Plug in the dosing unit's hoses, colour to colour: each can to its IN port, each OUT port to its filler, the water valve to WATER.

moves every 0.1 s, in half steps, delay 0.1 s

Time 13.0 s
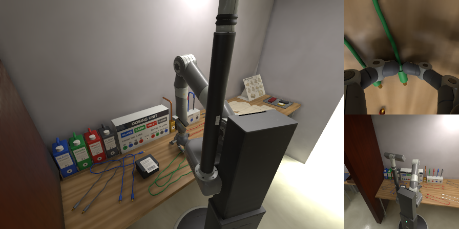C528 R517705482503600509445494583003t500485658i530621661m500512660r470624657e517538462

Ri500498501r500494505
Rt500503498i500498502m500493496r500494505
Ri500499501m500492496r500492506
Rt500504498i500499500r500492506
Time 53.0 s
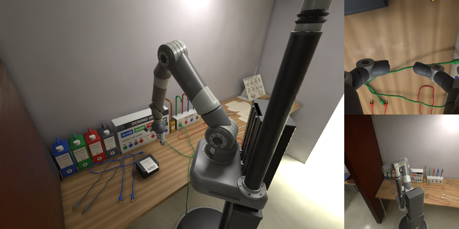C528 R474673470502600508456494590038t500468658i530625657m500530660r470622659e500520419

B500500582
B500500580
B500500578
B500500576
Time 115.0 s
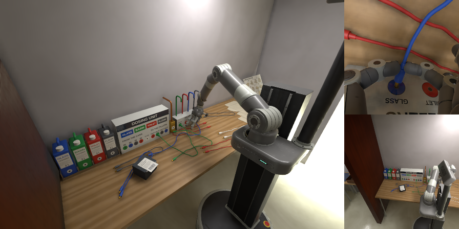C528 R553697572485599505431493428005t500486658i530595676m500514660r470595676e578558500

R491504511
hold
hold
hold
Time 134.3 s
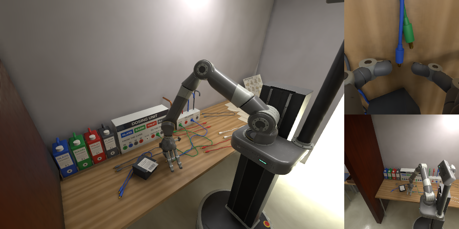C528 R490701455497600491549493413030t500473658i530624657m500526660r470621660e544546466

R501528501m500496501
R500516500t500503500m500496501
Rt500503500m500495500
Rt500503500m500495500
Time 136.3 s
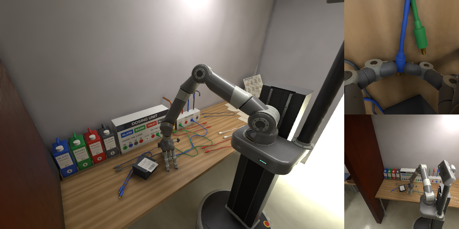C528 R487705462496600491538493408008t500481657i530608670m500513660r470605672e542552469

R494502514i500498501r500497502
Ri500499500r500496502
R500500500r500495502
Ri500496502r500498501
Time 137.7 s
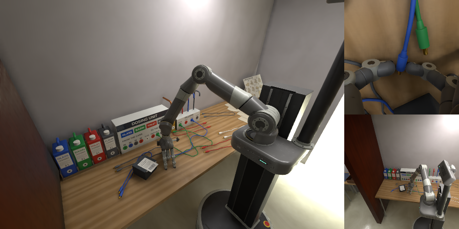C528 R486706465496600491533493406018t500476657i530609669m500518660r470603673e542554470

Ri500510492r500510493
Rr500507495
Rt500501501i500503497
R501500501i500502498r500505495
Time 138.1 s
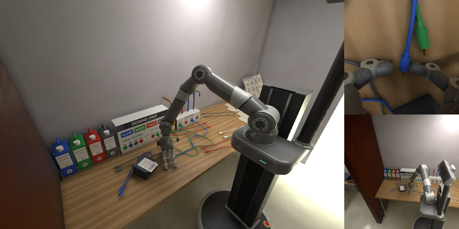C528 R486706465496600491534493406024t500475657i530623659m500522660r470617664e542554470

R512500505r500505496
R524500508500500503500i500503497r500508493
R526500508r500509492
R526500508r500505496
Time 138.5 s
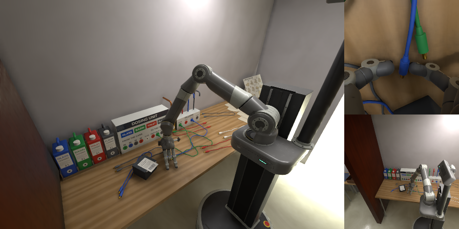C528 R488706466495600492534494406023t500476658i530622659m500522660r470620661e544552471

R515500505499500501500i500504496
hold
hold
hold
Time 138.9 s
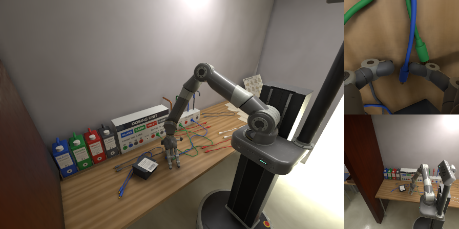C528 R492706467494599491534493406023t500476658i530622659m500522660r470624657e546551473

Rm500500501
Rt500505500i500503497m500496501
Rm500495500
Rm500495500
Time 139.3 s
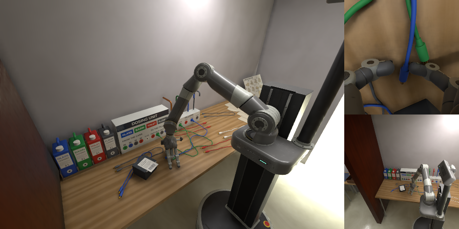C528 R492706467494599491534493406022t500476658i530622659m500522660r470624657e546551473

Rt500504500i500503497m500495500
Rt500503500m500495500
Rt500503500m500495500
Rt500504500m500495500
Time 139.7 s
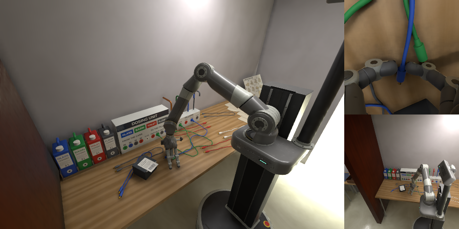C528 R492706467494599491534493406011t500481658i530621660m500516660r470624657e546551473

Rt500499499m500499499
Rt500503497i500503498m500493496r500498502
R500502500t500507495i500499500m500487492r500494505
Rt500512493i500495504m500481488r500493506
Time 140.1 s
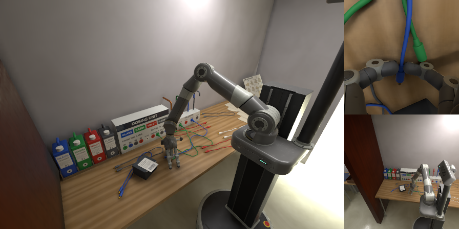C528 R492706467494599491534493406007t500483658i530621661m500513660r470624657e546551473

Ri500492506m500483490r500492506
Rt500508497i500492506m500488494r500492506
Rt500505498i500492506m500493497r500492506
Ri500492505m500492497r500492505
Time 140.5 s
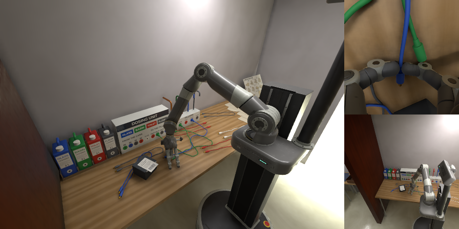C528 R492706467494599491534493406002t500485657i530614665m500510658r470615665e546551473

Ri500492505r500492505
Rt500506497i500492505m500491495r500492505
Rt500508496i500492505m500488494r500492505
Rt500509495i500492505m500486492r500492504
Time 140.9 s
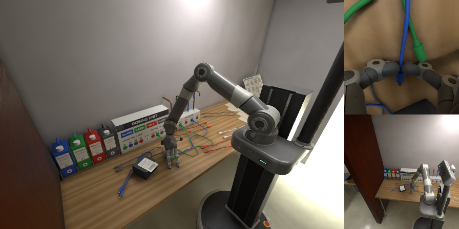C528 R492706467494599491534493406003t500484657i530608669m500510659r470607670e546551473

Rt500510495i500493504m500484491r500495502
Rt500512494m500483490r500497501
Rt500513493m500481488r500496502
Rr500495502
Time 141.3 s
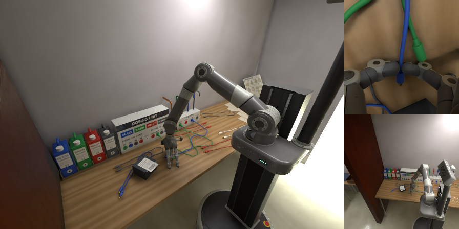C528 R492705466495599490534492406002t500485657i530606671m500510659r470599674e546552473

Rm500480488r500496502
Ri500494503
hold
hold
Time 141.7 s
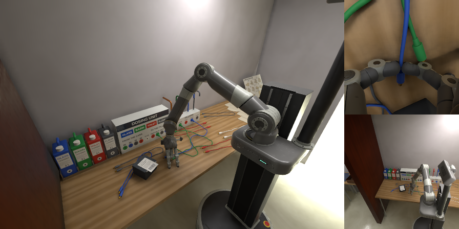C528 R492705466495599490534492406001t500485658i530605671m500510659r470597675e546552473

R500478503t500515491i500493504m500477485
R500452503t500517490m500475483
R501428507501506501500t500517489i500495503m500474482
R503422516499514499500t500515490i500497501m500476484r500499500
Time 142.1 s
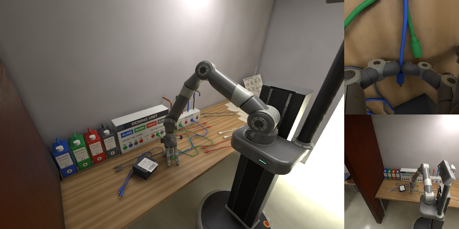C528 R492700467494599490534493406001t500486658i530599675m500510659r470595676e548548472

R505446536493526498500t500513493m500480488r500498501
R510480553487540498500t500514491m500477485r500499500
R512500562485548498500t500516490i500498501m500475483
R512504564483550499500t500517489m500474482
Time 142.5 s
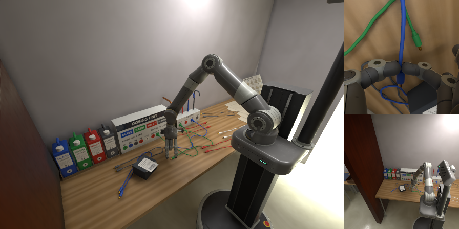C528 R493689472493599488518490402001t500486658i530596676m500510659r470594677e557541475

R514506563484548503500r500501500
R514506563486548505500i500499500
R512506564486548505500
R512506564486548505500
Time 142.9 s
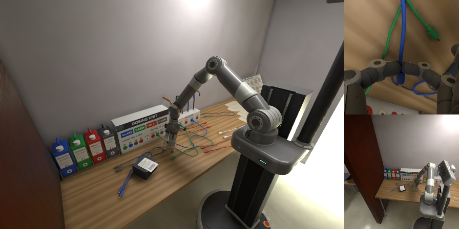C528 R496690488485597479477476406001t500486658i530594677m500510659r470595676e566546486

R514506563487548506500
R514506563490548509500
R511506563490548509500
R507508561490544509500e531518523
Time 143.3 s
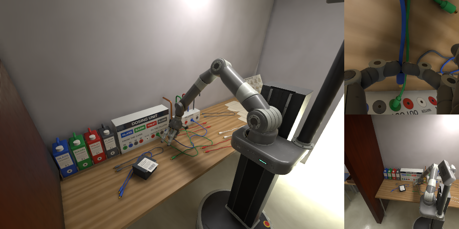C528 R498691502472594478445466424001t500486658i530594676m500510659r470595677e575550494

R494514562494532508500e513524518
R480522558497520506500
R475522552500510503500
R475520538
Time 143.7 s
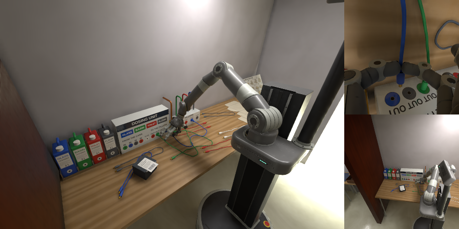C528 R496694516462590481430458442001t500486658i530594676m500510659r470595677e579556499

R485510519501500501500t500514491i500499501m500478486r500498500
Rt500511493m500481489
Rt500510494i500498501m500484491
Rt500508496i500499500m500487493
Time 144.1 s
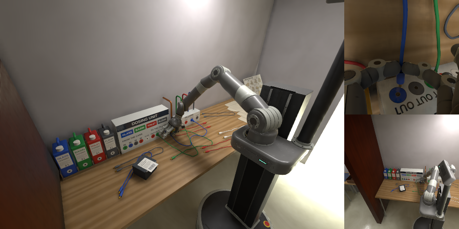C528 R493697522461590481429458443001t500486658i530594677m500510660r470593677e577561500

Rr500501500
R498494507500504500500i500501499
R496490517500508500500
R493494517501506501500
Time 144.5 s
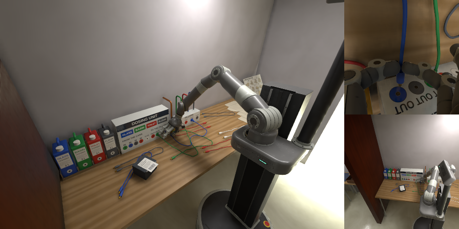C528 R493696522461590482429458444002t500485658i530593677m500510660r470593677e577561500

R491500514
R491502514
R489502512
hold
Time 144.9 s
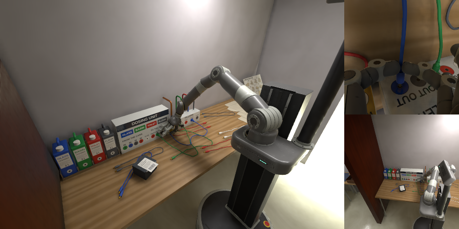C528 R491696526460590484427458446002t500485658i530593676m500510660r470593677e576562500

hold
Rt500510493i500501500m500484490r500501500
Rt500512492m500481488
Rt500515490m500478485
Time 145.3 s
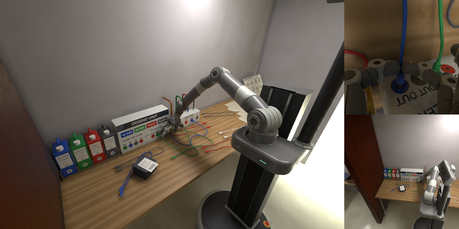C528 R490696526460590484427458446001t500485658i530594676m500510660r470594677e576563500

R498498504501498501500t500516489m500475483
R497498506504496502500t500517488m500473481
R497496506504496502500
R495494507506496503500
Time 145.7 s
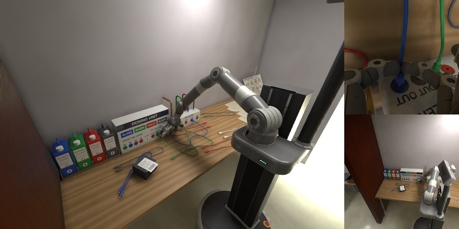C528 R490696527459590484429458444001t500486658i530594676m500509660r470595677e576563500

R494494508506496503500
R494494508504496504500
R491492511504494504500
R489490515506494503500
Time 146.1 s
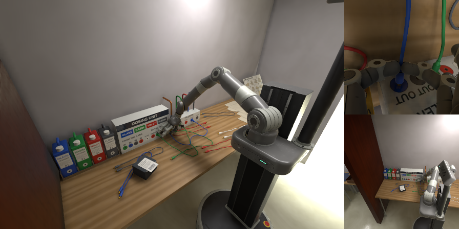C528 R490696527458590485431458441000t500486658i530594676m500509660r470595677e577563501

R488490514506496503500
R485488516
R483486523504496504500
R480486526505496506500
